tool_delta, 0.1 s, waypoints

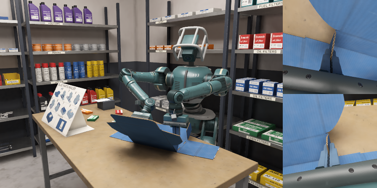R -45 434 1141, -43 49 -75, -87 0 50, 2. L 164 433 1020, 4 100 -2, -89 5 46, 2. Base. Camera 1303, 0 20 98, 100 1 0

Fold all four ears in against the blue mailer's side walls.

R501500499500500500534 L499497501498500504498 B500500500
